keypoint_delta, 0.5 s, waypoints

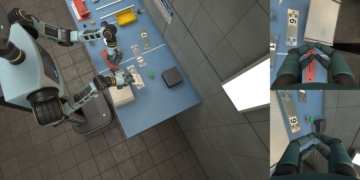R -23 991 354, 77 57 30, 53 -82 21, 0, tips 19 -5 130, 19 7 131, -19 7 130, -19 -5 129. L -134 1011 484, 4 90 -43, -84 -20 -51, 0, tips 19 6 131, 19 -7 131, -19 -7 130, -19 6 130. Base. Camera 1180, 0 96 28, 100 0 0

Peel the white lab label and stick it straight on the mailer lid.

R398511479501501500501501500t500507497i500484491m500485492r500511495 L500500500501500499501500499t500497499i500503498m500505499r500496499 B500500500
